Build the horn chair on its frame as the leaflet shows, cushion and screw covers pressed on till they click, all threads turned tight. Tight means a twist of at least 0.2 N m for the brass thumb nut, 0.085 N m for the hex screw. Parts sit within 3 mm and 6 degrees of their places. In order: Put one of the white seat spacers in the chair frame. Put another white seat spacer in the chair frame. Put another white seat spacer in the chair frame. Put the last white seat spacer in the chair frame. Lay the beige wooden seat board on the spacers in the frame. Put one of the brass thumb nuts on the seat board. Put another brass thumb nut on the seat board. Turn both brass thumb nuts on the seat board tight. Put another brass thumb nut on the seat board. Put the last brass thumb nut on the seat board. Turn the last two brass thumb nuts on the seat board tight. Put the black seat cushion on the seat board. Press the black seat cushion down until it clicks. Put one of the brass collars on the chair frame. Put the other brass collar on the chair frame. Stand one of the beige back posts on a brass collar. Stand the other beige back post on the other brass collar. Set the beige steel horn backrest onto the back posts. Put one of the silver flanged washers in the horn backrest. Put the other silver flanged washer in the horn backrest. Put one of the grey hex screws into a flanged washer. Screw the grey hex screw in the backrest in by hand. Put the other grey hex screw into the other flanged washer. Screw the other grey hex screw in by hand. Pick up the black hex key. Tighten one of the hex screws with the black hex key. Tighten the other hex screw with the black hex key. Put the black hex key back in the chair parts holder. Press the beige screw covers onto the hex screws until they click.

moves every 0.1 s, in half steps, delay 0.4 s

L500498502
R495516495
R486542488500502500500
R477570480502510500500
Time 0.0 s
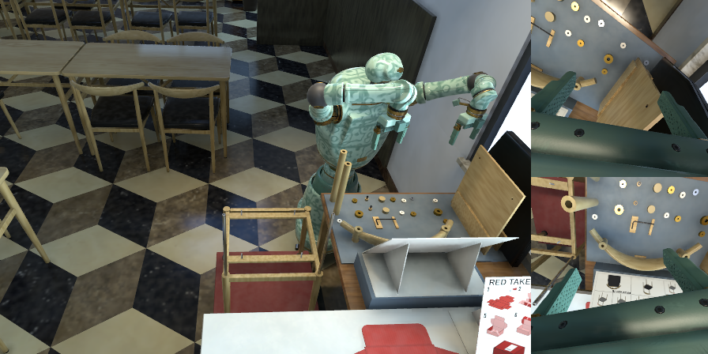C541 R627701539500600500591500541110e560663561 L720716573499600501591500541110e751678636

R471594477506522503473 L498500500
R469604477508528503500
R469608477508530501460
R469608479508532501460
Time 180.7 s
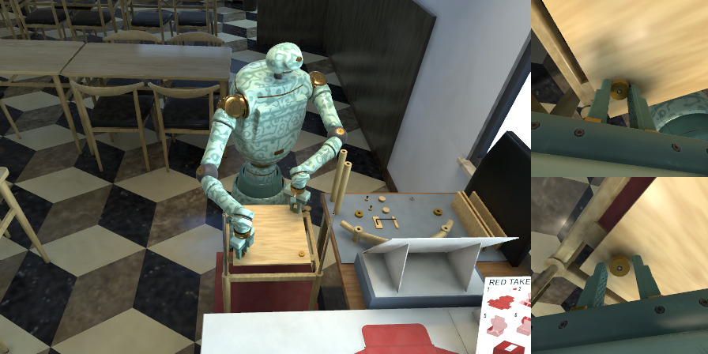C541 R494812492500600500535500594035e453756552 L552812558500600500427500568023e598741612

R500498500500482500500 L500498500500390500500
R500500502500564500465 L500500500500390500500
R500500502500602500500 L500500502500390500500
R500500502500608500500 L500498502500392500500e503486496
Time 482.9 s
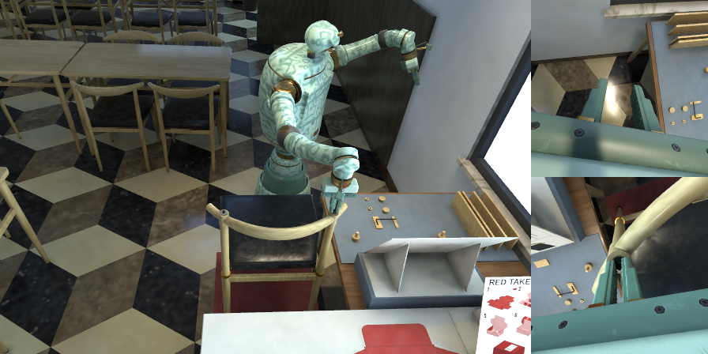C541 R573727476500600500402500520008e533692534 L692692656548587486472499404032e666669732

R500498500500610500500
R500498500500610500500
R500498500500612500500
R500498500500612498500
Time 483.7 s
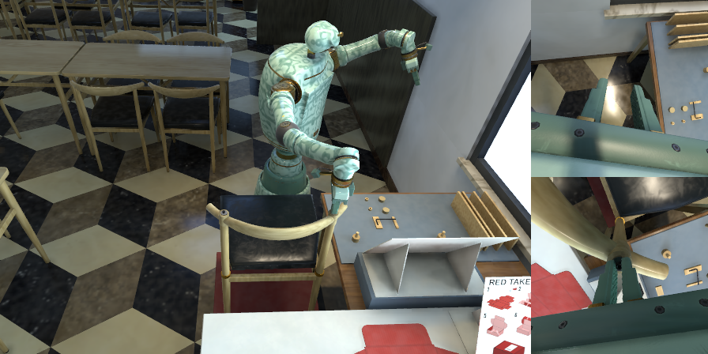C541 R573728476500600500530500595008e532689534 L692692656548587486473499404032e666669732

R500498500498612500500
R500498500500610498500
R500498500500610498500
R500498500498612498500e494486499
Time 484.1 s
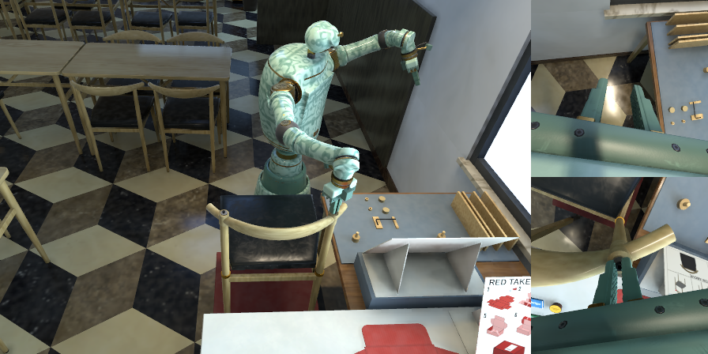C541 R573728476500600500591500541008e532687534 L692692656548587486472499404032e666669732

R500498500498612500500
R500498500500610500500
R500496500500610498500
R500496500498596498500
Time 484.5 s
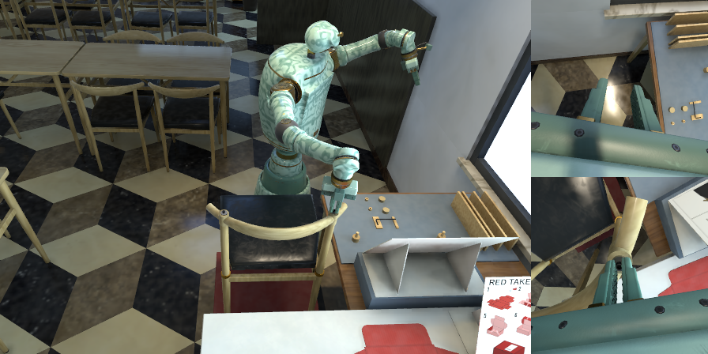C541 R573728476500600500592500460008e531686534 L692692656548587486472499404032e666669732

R500496500498518500500
R500496500500434500511
R500498500500396500500
R500498500500388502500
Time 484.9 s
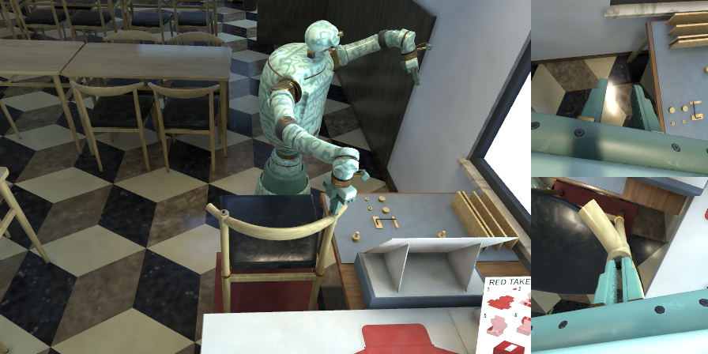C541 R573728476500600500535500406008e531684534 L692692656548587486472499404032e666669732

R500500502500388502500
R500500502500388500500
R498500500500388500500
R498500500500388500500e500500500
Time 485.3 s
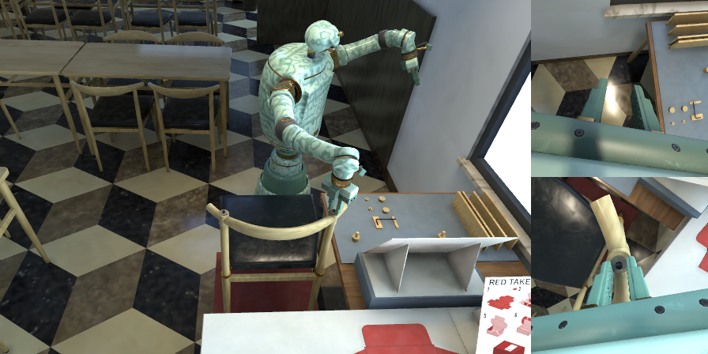C541 R573727476500600500584500446019e531685534 L692692656548587486473499404032e666668732

R500498502500388500500
R500498502500390502500
R498500502500390502500
R500500500500390500500
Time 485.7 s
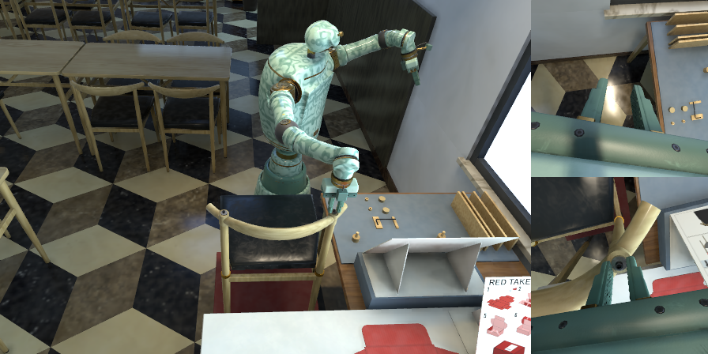C541 R573728476500600500596500527019e532687534 L692692656548587486472499404032e666669732

R498498500500390500500
R500498500500390500500
R500500502500388500500
R500500502498396502500
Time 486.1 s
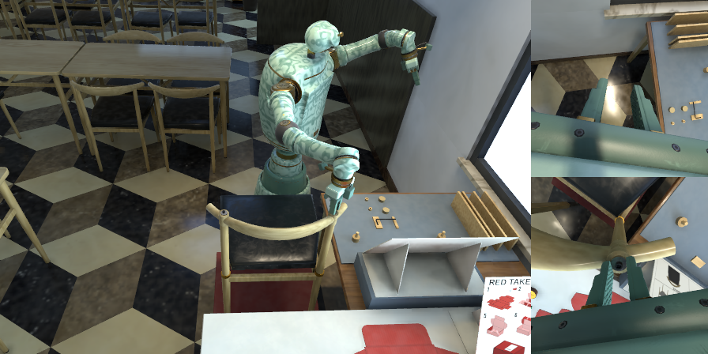C541 R573728476500600500545500589019e532688534 L692692656548587486473499404032e666669732

R498498500498436502500
R498498500500476500500
hold
hold
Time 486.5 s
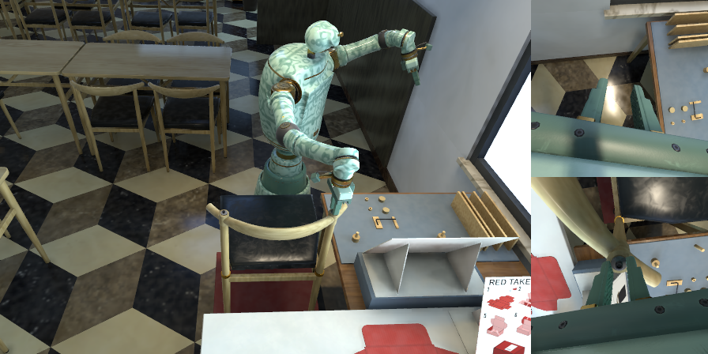C541 R573727476500600500466500594019e532690534 L692692656548587486472499404032e666669732

R500500502500456500500
R500500502500408500500
R500500500500390500500
R500498500500388500500
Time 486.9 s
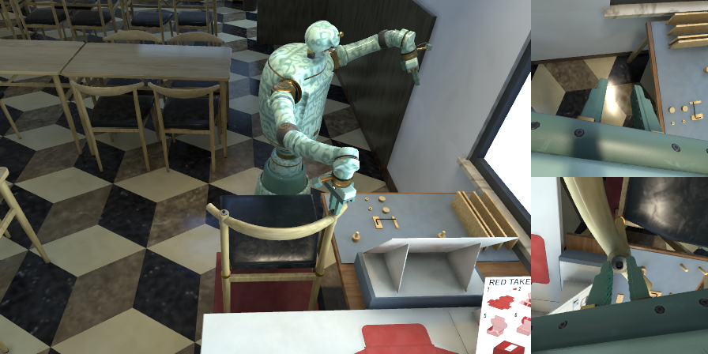C541 R573727476500600500456500590019e533690534 L692692656548587486472499404032e666669732

R498498502500388500500
R498500502498390500500e498506498
R500500500498390500500
R500500500500390500500
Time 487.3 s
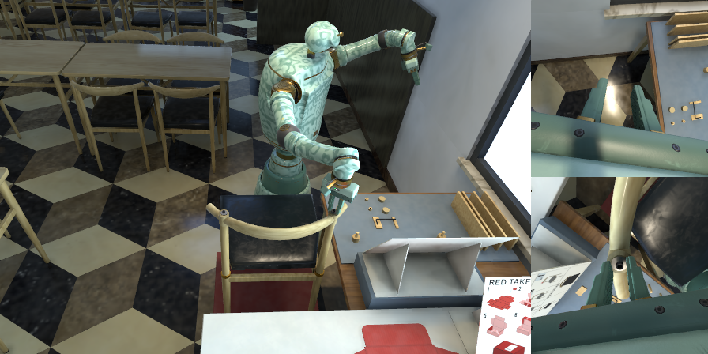C541 R573727476500600500406500535019e534692534 L692692656548587486472499404032e666669732

R500498502500388502500
R500498502500388500500
R500500500500390500500
R498500500500404500500
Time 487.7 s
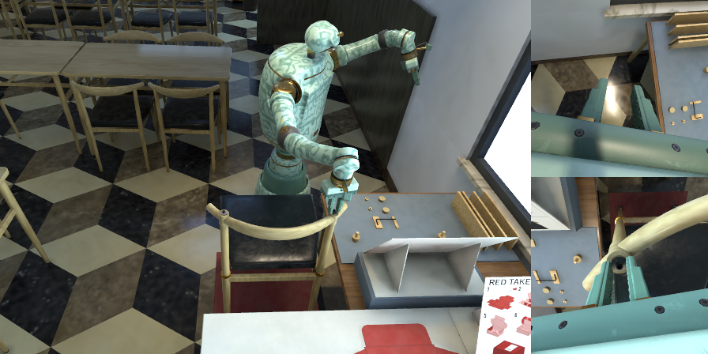C541 R573728476500600500411500454019e534694534 L692692656548587486472499404032e666669732

R498500500500482500500
R500498502500566500481
R500498502500604500500
R500498500500610500500
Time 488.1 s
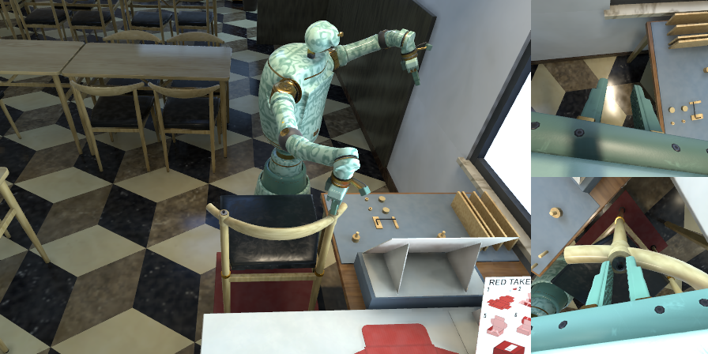C541 R573728476500600500471500404019e536696534 L692692656548587486473499404032e666669732

R500498502500612500500
R500498502500612500500e490486500
R500498502500612500500
R500498502500610500500
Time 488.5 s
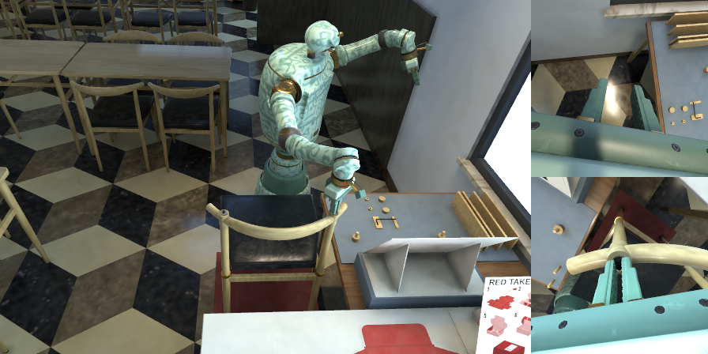C541 R573728476500600500420500440008e535694534 L692692656548587486472499404032e666669732

R500498500500610498500
R500498500498612498500
R500498500500612500500
R500498500500610500500
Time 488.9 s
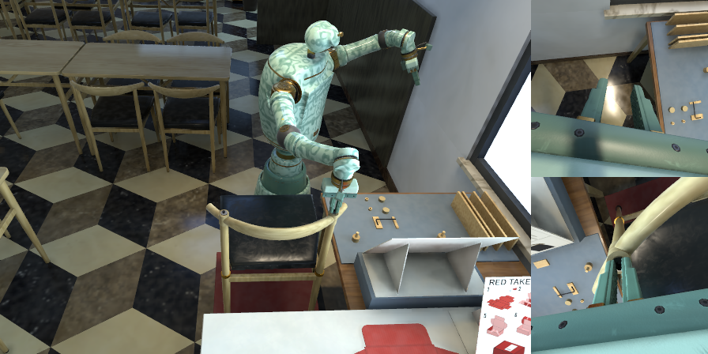C541 R573728476500600500402500520008e534692534 L692692656548587486473499404032e666669732

R500498500500610500500
R500498500500612500500
R500498500500612498500
R500498500500612498500
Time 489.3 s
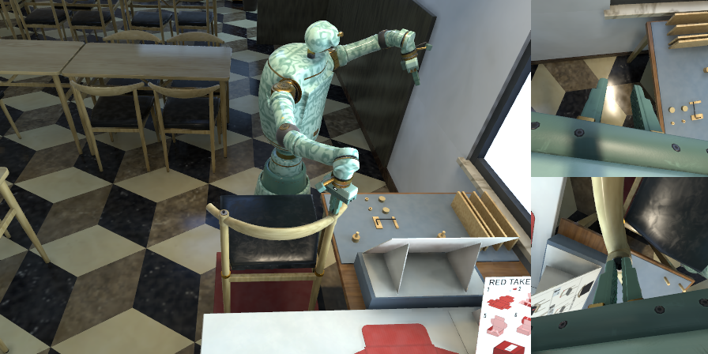C541 R573728476500600500449500586008e533690534 L692692656548587486472499404032e666669732

R500498500500612500500
R500498500500610500500e493484503
R500498500498610500500
R500498500498610498500
